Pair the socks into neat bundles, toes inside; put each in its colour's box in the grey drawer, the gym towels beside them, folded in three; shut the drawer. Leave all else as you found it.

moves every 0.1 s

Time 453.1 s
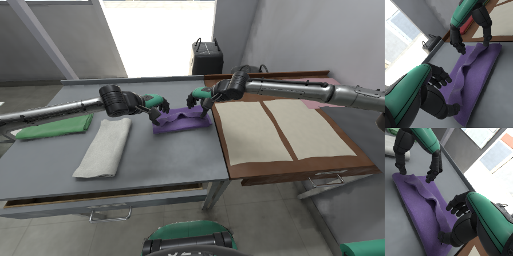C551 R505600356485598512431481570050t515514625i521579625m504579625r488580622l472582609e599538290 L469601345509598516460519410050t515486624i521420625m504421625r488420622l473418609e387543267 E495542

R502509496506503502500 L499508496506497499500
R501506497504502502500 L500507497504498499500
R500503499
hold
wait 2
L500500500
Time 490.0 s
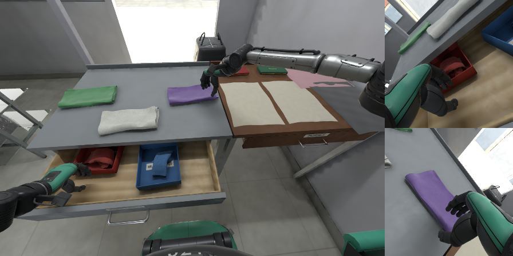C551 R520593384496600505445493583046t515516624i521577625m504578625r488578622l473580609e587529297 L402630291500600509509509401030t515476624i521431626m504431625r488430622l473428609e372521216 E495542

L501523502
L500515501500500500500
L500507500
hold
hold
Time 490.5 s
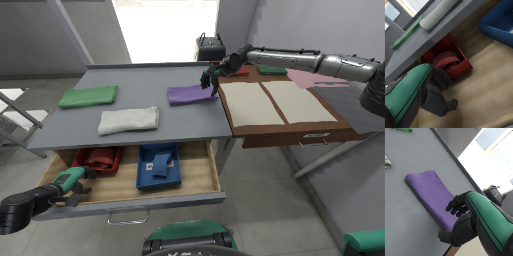C551 R520593384496600505445493583046t515516624i521577625m504578625r488578622l473580609e587529297 L402638292500600509509509401030t515476624i521431626m504431625r488430622l473428609e371529218 E495542

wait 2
L500499501
L500499502
L500500503
L500500504
L500500505
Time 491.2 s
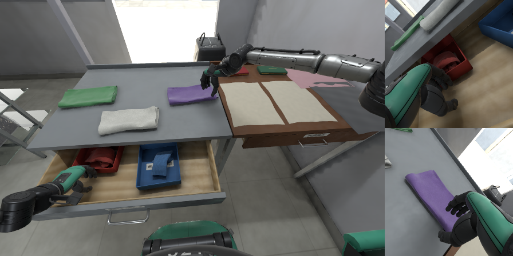C551 R520593384496600505445493583046t515516624i521577625m504578625r488578622l473580609e587529297 L402638293499600509509509401030t515476624i521431626m504431625r488430622l473428609e371529218 E495542

L499500506
L499500506
L499499505
L500499505
L500499506
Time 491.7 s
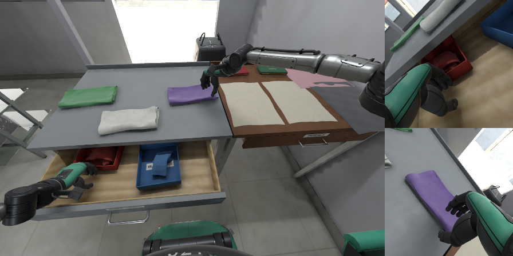C551 R520593384496600505445493583046t515516624i521577625m504578625r488578622l473580609e587529297 L402638296500600509509509401030t515476624i521431626m504431625r488430622l473428609e371531218 E495542

L500500506
L499500506
L499500506
L499499505
L500499505
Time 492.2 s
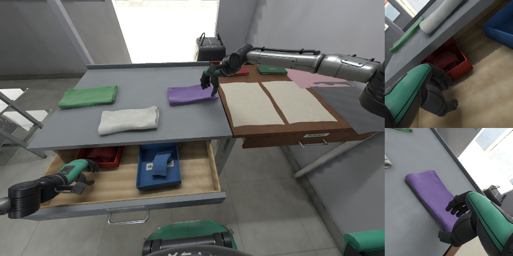C551 R520593384496600506445493583046t515516624i521577625m504578625r488578622l473580609e587529297 L402637299500600509509509401030t515476624i521431626m504432625r488430622l473428609e371533219 E495542

L500500504
L500500503
L500500499m501496501
Lm501495501
Lm500495501
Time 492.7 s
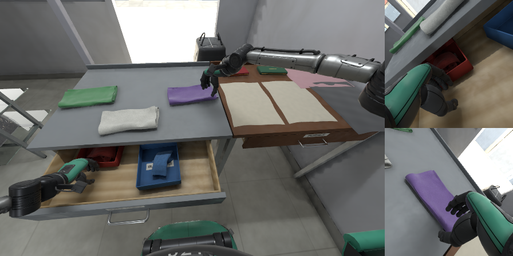C551 R520593384496600505445493583046t515516624i521577625m504578625r488578622l473580609e587529297 L401637300499600509509509401029t515476624i521431626m504432625r488430622l473428609e371533219 E495542

hold
Lm500495501
hold
L500498499
L501493495m500495501
L501484492500501500500
L502475491m500501500
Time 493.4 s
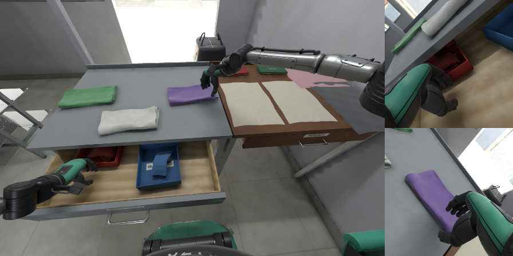C551 R520593384496600505445493583046t515516624i521577625m504578625r488578622l473580609e587529297 L402634298499600509509509401032t515476624i521431626m504427626r488430622l473428609e371529218 E495542

L503466494499502500500m500503499
L504459499499504500500
L505456503500506500500
L506455506500507500500m500501500
L511459512500507500500
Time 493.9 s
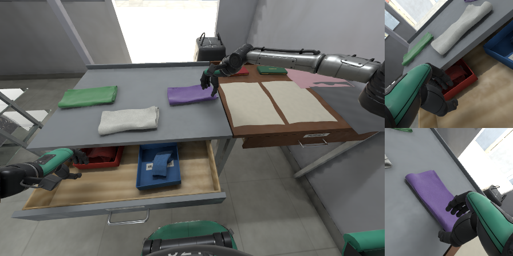C551 R520593384496600505445493583046t515516624i521577625m504578625r488578622l473580609e587529297 L404613298500600509501509400030t515476624i521431626m504430625r488430622l473428609e376508215 E495542

L518467521501507499500e510474515
L523477529501508499500
L525484534501507500500
L525488536501505500500
L525490537502504500500
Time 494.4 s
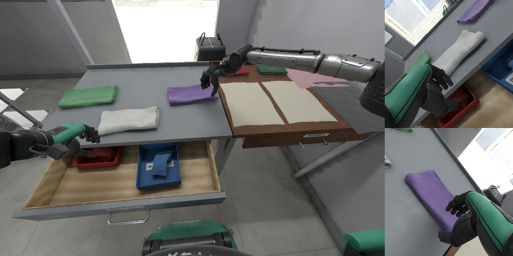C551 R520593384496600505445493583046t515516624i521577625m504578625r488578622l473580609e587529297 L416601313501600509488509401030t515476624i521431626m504431625r488430622l473428609e379501229 E495542

L524492538502504500500e506502537
L524494538502504499500e511499540
L524496536502504499500e513499538
L521497532502503500500e512501532
L516497526501502500500e511501525
